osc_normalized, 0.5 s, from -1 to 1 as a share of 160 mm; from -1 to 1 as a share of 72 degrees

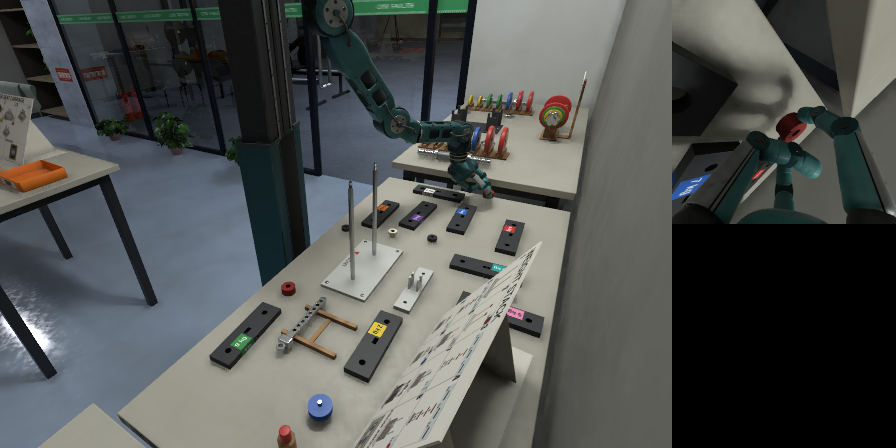R 541 257 36, 68 -1 -73, 73 -2 68, 39, tips 0 30 106, 24 14 155, -23 13 155. Base. Camera 377 -1005 636, -25 82 -51, 96 26 -4

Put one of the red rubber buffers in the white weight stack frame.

[-0.003, 0.002, 0.185, 0.000, 0.000, 0.000, 0.68, 0.000, 0.000, 0.000, 0.000, 0.000, 0.000, 0.000, 0.000, 0.000, 0.000, 0.000, 0.000]
